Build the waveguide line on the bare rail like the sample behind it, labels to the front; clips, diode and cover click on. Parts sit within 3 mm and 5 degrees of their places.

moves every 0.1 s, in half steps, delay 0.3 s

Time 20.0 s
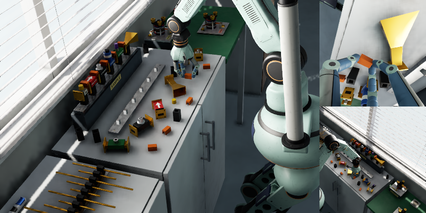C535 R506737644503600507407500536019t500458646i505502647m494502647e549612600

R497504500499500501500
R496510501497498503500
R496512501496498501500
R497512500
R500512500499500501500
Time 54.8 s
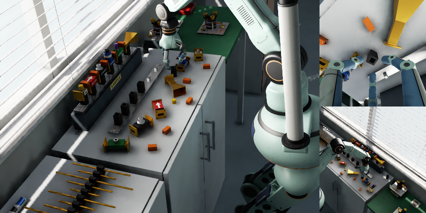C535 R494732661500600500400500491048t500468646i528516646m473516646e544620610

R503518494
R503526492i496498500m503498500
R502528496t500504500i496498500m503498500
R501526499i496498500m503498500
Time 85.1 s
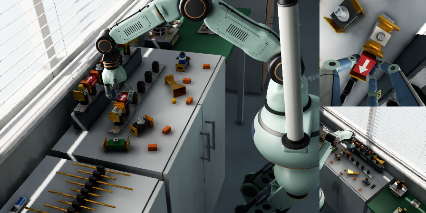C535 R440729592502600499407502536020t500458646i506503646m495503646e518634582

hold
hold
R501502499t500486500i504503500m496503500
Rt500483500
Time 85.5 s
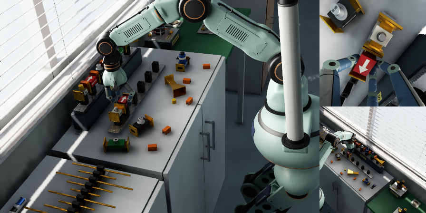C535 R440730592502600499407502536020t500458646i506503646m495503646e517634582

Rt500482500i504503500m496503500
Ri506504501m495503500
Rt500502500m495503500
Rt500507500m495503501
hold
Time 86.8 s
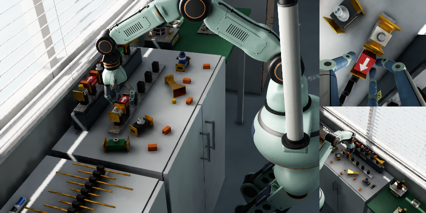C535 R440726592502600499407502536040t500447646i514508647m487508647e519632582

R540474423499442501500
R548486411499426501500
R551492408499416501500
R551498408499412501500
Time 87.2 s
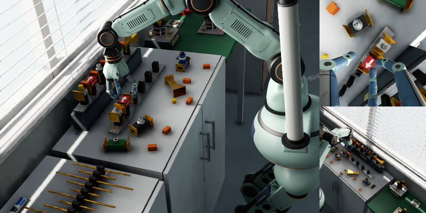C535 R446718581502600499401502511040t500447646i514508647m486508647e525624577

R551502408499412501500
R551506408499412499500
R549512409499414499500
R549524412499414501500
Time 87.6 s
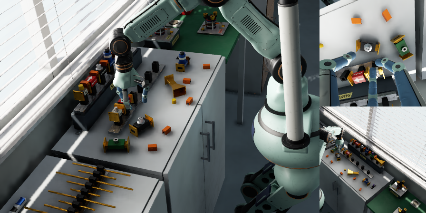C535 R457717561500600500415500448040t500447646i514508647m486508647e534616570

R548538416499414501500
R539554430500420500500
R530570447500430500500
R516568471497454500500
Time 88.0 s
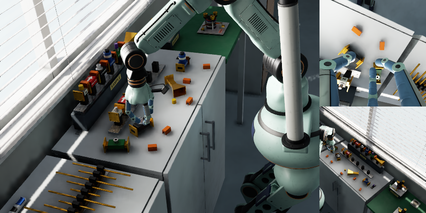C535 R468722541500600500465500406040t500447646i514508647m486508647e538614563

R507554487497478500500
R503530497
hold
R500500500500500500500
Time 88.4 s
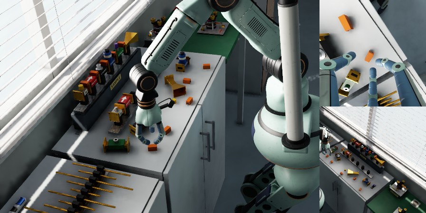C535 R472736534500600500502500400040t500447646i514508647m486508647e533618558

hold
Rt500511500i493496500m507496500
Rt500517500
hold
Rm503498499
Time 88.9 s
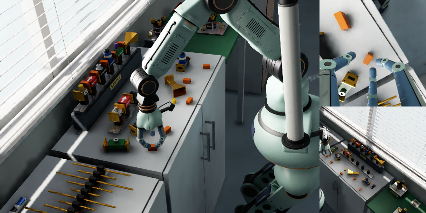C535 R472737534500600500502500400038t500449646i513507647m487508647e533618558

hold
hold
hold
hold
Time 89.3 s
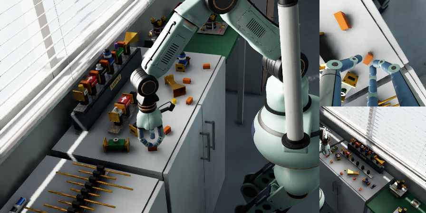C535 R472737534500600500502500400019t500464646i507504647m493504647e533618558

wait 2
R496512498t500504500i496498500m504498500
R494526497
R494528497t500504501
R497524500t500504500
R501514501t500505500
Rt500506500
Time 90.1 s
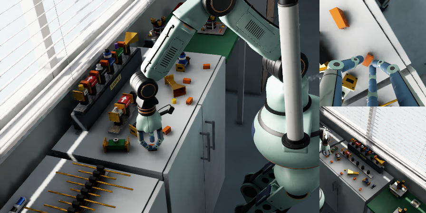C535 R471741533500600500502500400015t500468647i506503648m493503648e530620557

Rt500505500
Rt500501500i495498498m505498498
Rt500504498i491496495m509495495
Rt500507497i487493492m513493492
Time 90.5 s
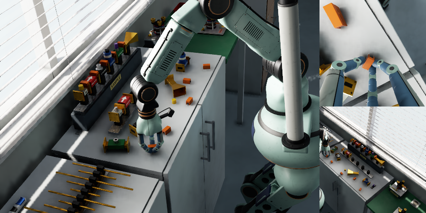C535 R471743533500600500502500400012t500473647i506503648m493503648e529621557

Rt500509497i486493491m515492491
Rt500509497i485493491
hold
R500496500
R500478500
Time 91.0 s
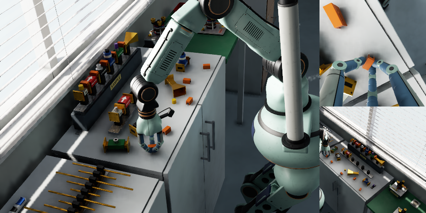C535 R471743533500600500502500400010t500473646i506502647m494502648e529621557

R499454501500502500500
R493430507500506500500
R487418515500510500500
R475418535501514499500
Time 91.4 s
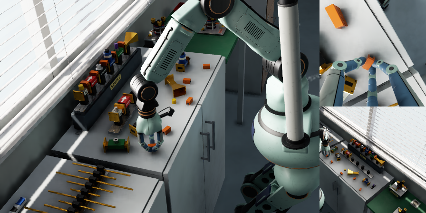C535 R471740533500600500502500400009t500473646i505502647m494502648e532619558

R465430553501518499500
R453450567500518500500
R447468572500518500500
R444480578500518500500
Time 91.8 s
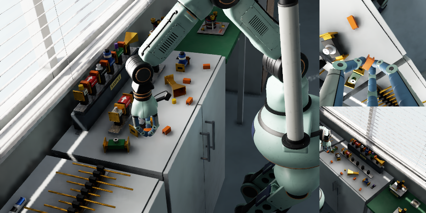C535 R467722539500600500493500400009t500473646i505502647m494502648e537614562

R441488580500518500500
R441496583500518500500
R444502581501518501500
R446506576501516501500
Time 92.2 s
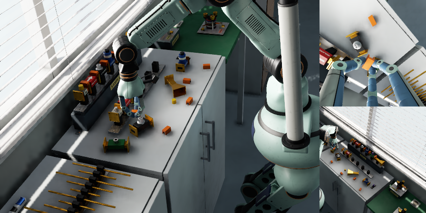C535 R455716555500600500479500402009t500473646i505502647m494502648e532618568

R451510568501512501500
R466516549
R481520529500502500500
R491514511500502500500
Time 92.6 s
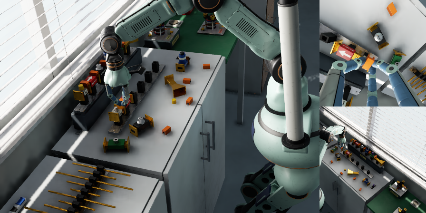C535 R443716573500600500467500406009t500473646i505502647m494502648e524626574

R497506503501502501500
hold
hold
R504504502
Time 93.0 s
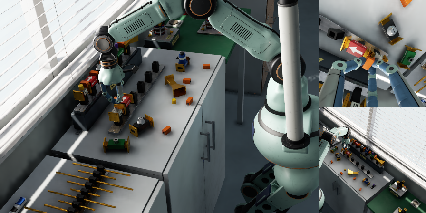C535 R439719578500600500464500407009t500473646i505502647m494502648e521629576

R506508503
R504510502501502501500
R501512501
R500512500
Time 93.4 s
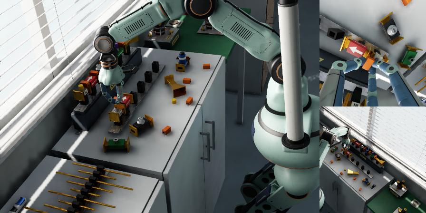C535 R440720578500600500464500407009t500473646i505502647m494502648e521628576

R500512500
R500512500
R500510500
R500506500
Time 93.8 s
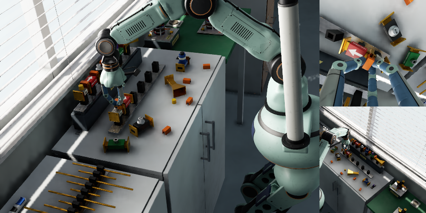C535 R440722579499600501463500407009t500473646i505502647m494502648e521629576

hold
hold
Rt500496499i502502500m498502500
Rt500497499
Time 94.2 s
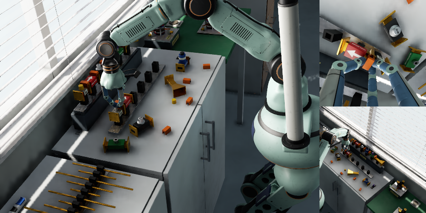C535 R440724579499600501464500407009t500474646i505502647m494502648e521629576

Rt500497499i502502500m498502500
Rt500495500
Rt500493500i500500499m500501499
Rt500492501i499500499m501500499
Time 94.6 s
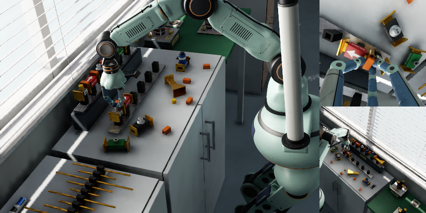C535 R440724578499600501464500407014t500472645i507503648m493504648e521629576

Rt500490502
Rt500491502
Rt500493502
Rt500497502
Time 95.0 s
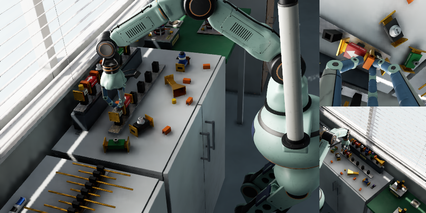C535 R440724579499600501464500407018t500466645i507504647m492504647e521629576

Rt500502502
Rt500504501
R500502500497500500500t500508500
R500486500t500509498
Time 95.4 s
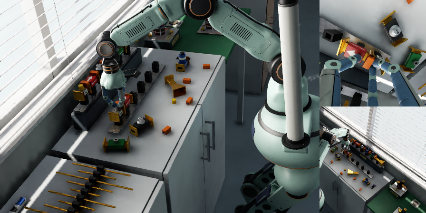C535 R440724579499600501464501407021t500461647i507504647m492504647e521629576

R503470497499498501500t500510496
R514470489500490500500t500501498
R533484480500476500500t500495500
R548494469500452500500t500493502
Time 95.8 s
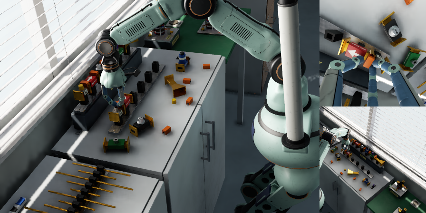C535 R440720578499600500464500407015t500470646i507504647m492504647e522628576

R559498461500430500500
R565504458500418500500
R568510458500412497500t500499500
R560524462500414497500
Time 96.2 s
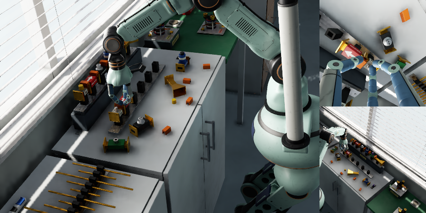C535 R450718572499600500498500400018t500465646i507504647m492504647e529620574

R549536470499424499500
R530542482499446499500
R514542492500468500500
R504526496500486500500
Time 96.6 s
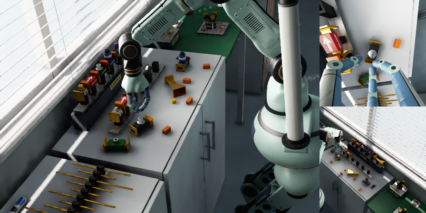C535 R463723564500600500557500418019t500465646i507504647m492504647e536615571

hold
hold
hold
Rt500483500i506504499m494503499
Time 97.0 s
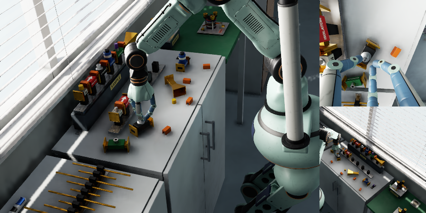C535 R465729563500600500569500428019t500465646i507504647m492504647e534616570

Ri506504499
Ri506503500m495503500
Ri503502501
hold
hold
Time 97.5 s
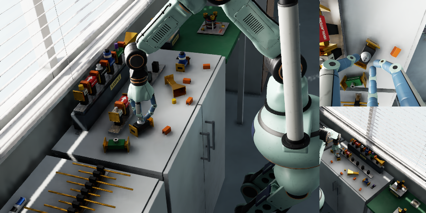C535 R465729563500600500569500428034t500450647i511507646m488506646e534616570

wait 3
R500518500t500505500i495497500m505497500
R499538499
R499546499t500505500m505497500
R500544500t500505500i495497499m505497499
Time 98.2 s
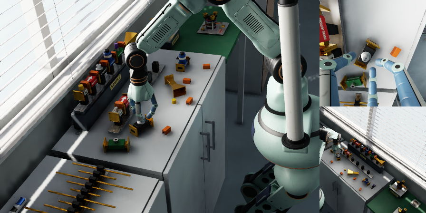C535 R465731563500600500569500428038t500448646i513508647m487507647e534616570

R500534500t500505500i495497499m505497499
R500522500t500505500i495497500m504498500
R500510500t500501500i499499499m502500499
Rt500507499i491495494m509495494
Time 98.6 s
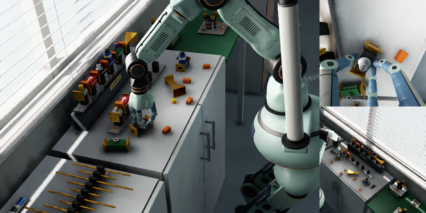C535 R465740563500600500569500428025t500455647i507504647m493503647e529620570

Rt500514497i484491487m517491487
Rt500519496i479489484m521488484
R500500500
R500496500t500518496i479489486m521489485
R500476500
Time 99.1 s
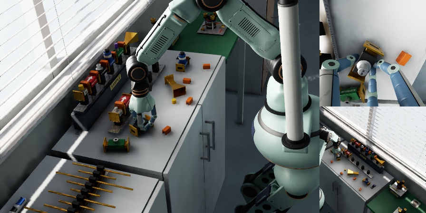C535 R465741562500600500569500428020t500457646i506502645m495502646e528621570

R499452501500506500500
R496430507500532500500i480489485
R495420515500558500500
R492422527500578500500
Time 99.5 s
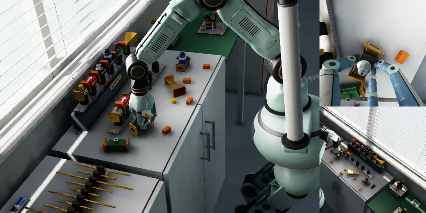C535 R465736563500600500568500426020t500458646i505503646m495502646e531618570

R488436536501588499500
R482450548501590499500
R479460556500592500500
R480472563500590500500
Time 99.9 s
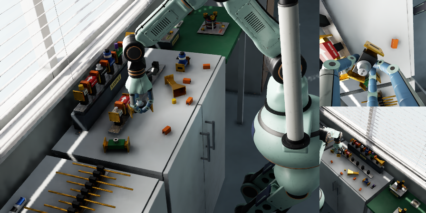C535 R463720568500600500519500402020t500458646i505503646m495502646e537614573

R478482567501590499500
R477488569501592499500
R477492569503592500500
R477496569503592500500
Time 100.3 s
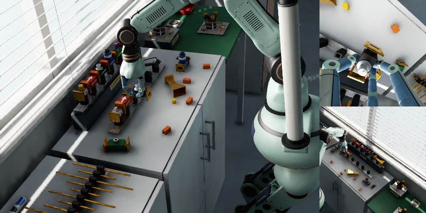C535 R458714582500600500451500413020t500458646i505503646m495502646e536615577

R477502569500592500500
R477506569500592500500
R478512567503590500500
R480522563503582500500
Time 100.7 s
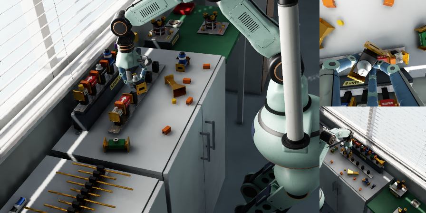C535 R453713597500600500406500466020t500458646i505503646m495502646e532619583

R483532555500568500500
R488538536500544500500
R494540520501522501500
R500524506501508501500
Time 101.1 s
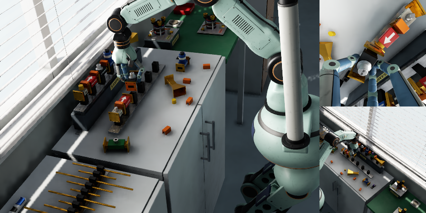C535 R449718611500600500403501526020t500458646i505503646m495502646e526625589

hold
hold
hold
R497504491499498499500
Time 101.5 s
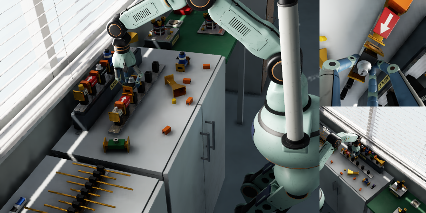C535 R448724613500600500407500536020t500458646i505503646m495502646e525628591

R498508486497498497500
R497508489
R499508493
R500510497
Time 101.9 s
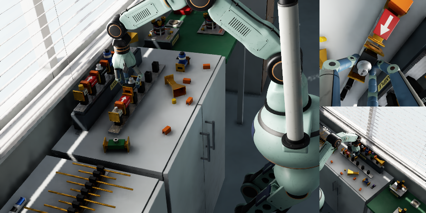C535 R447725612501600499406501535020t500458646i505503646m495502646e524629590

R500510500
R500512500
R500512500
R500512500
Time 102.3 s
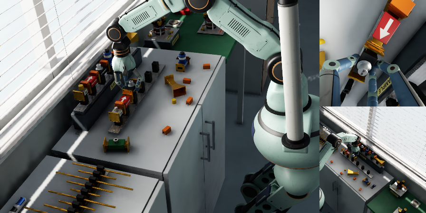C535 R447727611501600499406501535020t500458646i505503646m495502646e523630590

R501512499
hold
R500500500
hold
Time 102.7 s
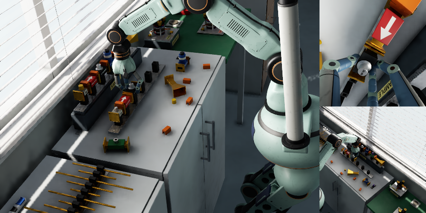C535 R447730611501600499406501535020t500458646i505502646m495502646e522631591

hold
R500502500t500493500i497499497m505498496
Rt500484500i504503500m496503500
Rt500482500i504503500
Rt500486499i505504500m495504500
Rt500499500i505504501m494504501
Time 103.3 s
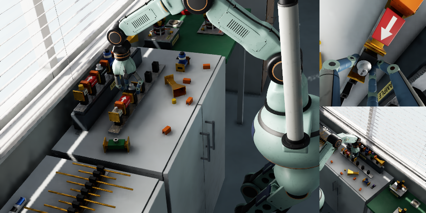C535 R447730611501600499406501535022t500455646i506502646m494502646e522631591

Rt500506500
Rt500507501m497502501
Rt500505500
Ri501500500
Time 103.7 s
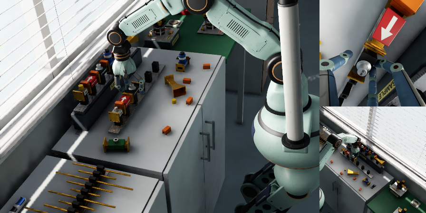C535 R447731611501600499406501535041t500441646i511507646m489506646e522631591

hold
hold
R500476500t500506500i514508500m486508500
R501450501t500512500i516509500m485509500
R510438510t500512500i514508500m486508500
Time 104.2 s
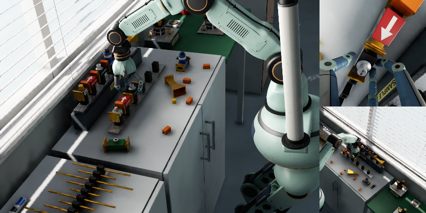C535 R447731611501600499406501535039t500448646i513508646m487508647e522631591

R521440525t500512500
R541452546t500500499i501500500m499500500
R560464567t500504499i492495497m508495497
R567476577t500505500i501500500m499500500
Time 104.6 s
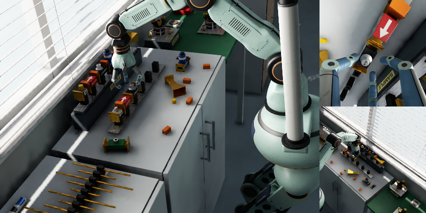C535 R449720612501600499406501535053t500459647i527516646m473516647e527626591

R569484578t500504500
R570490580t500503501
R571494581t500502501
R570498580i501501500m499501500
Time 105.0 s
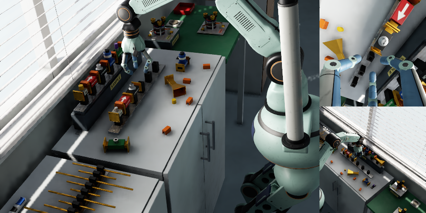C535 R462713627500600499406501535046t500464646i525514645m475514646e536619596

R571500581503500500500
R571502581
R571504578
R571508578
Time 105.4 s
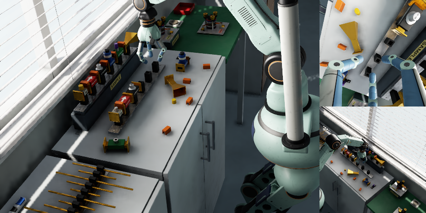C535 R477712645500600499406501535050t500467647i529516646m471516647e544615601

R570512580
R567520577
R562530568
R544538549
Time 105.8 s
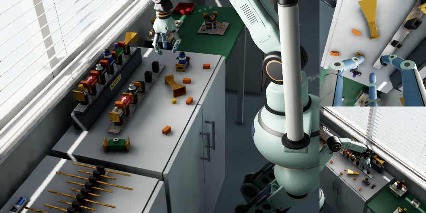C535 R493713663500600499406500535050t500467647i529517646m471516647e549615608

R523540528
R510524510
R501508501501500501500
hold
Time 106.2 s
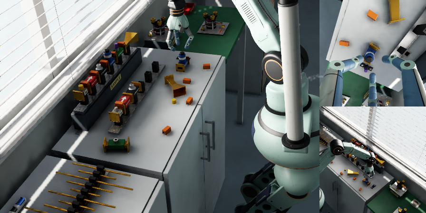C535 R505720676500600499406501535050t500467647i529517646m471516647e550619615

hold
R503516497t500506499i496498500m504498500
R506534495
R504542496t500506500m504498500
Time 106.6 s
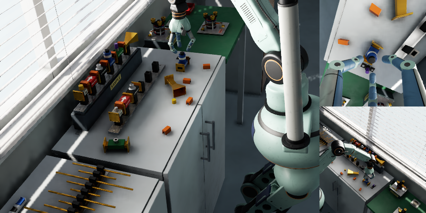C535 R505722677500600500406500535050t500467647i529517646m471516647e550619615

R500540497t500505500i496498500m504498500
R499532499t500504500i496498500m504498500
R500520500t500505500i496498500m504498500
R500510500t500505500i496498500m504497500
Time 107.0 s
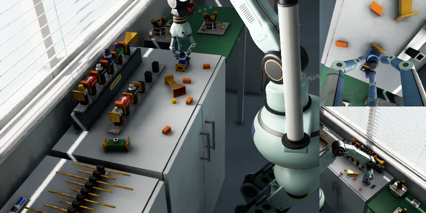C535 R506729676500600500406500535041t500473647i525515646m475515647e549621617

Rt500505500i496498500m504497500
Rt500499500i496498500m504497500
Rt500499500i496497500m501500500
Rt500505498i496497498m505497498
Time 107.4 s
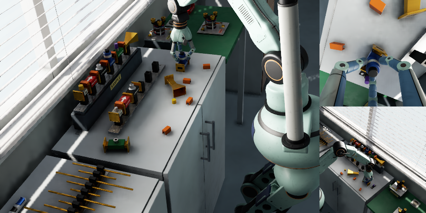C535 R506733676500600500406500535031t500478647i521512646m479512647e548622618

Rt500512496i489493495m512493494
Rt500513495i487493493m514492493
R500496500m514492493
R500476500
R497452497t500511495i487492493m515491493
